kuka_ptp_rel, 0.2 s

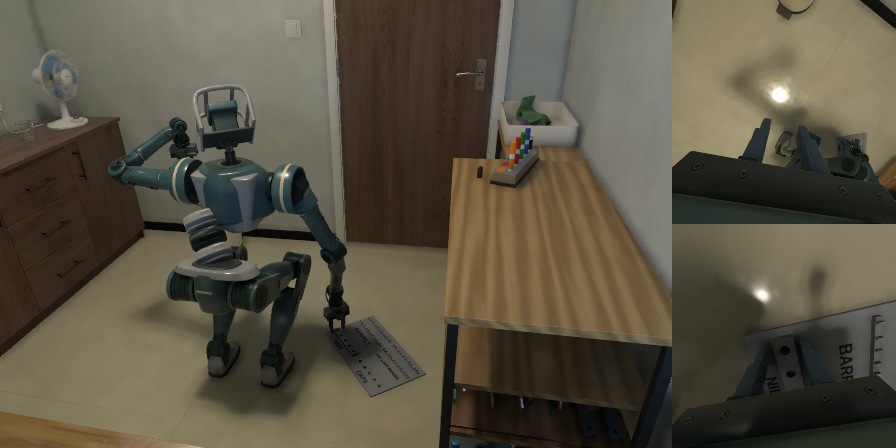R joints 9 26 -65 41 -136 28 -17, 224 -302 34, 0 0 -100, 67 -74 -1, 46. L joints 69 89 -36 126 -74 114 60, 302 381 737, 8 3 -100, 34 -94 0, 36. Torso joints 21. Base. Camera -1475 -879 1486, 85 28 -45, 29 -96 -5

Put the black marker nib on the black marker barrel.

R: PTP_REL {A1 1.07, A2 -2.85, A3 -0.12, A4 -6.05, A5 3.88, A6 -2.16, A7 -4.83}
